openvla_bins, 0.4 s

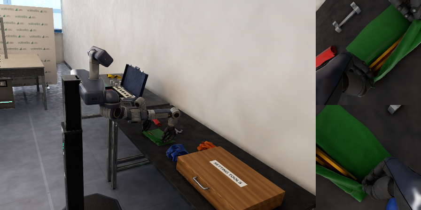R 38 261 1925, -64 76 -6, 48 46 75, 0, tips 15 41 124, 21 51 126, 2 47 125, -13 47 122, -27 49 109. L -109 198 2036, -34 92 19, -83 -19 -53, 0, tips 16 -43 122, 21 -56 125, 4 -53 124, -13 -51 122, -27 -52 109. Base. Camera 1799, 8 -93 -35

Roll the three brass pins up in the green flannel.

128 128 128 128 128 128 0 128 128 128 128 128 128 128 128 128 128 128 128 128 128 128 137 126 136 110 133 150 0 128 128 128 128 128 128 128 128 128 128 128 128 128 128 128 128 128 128
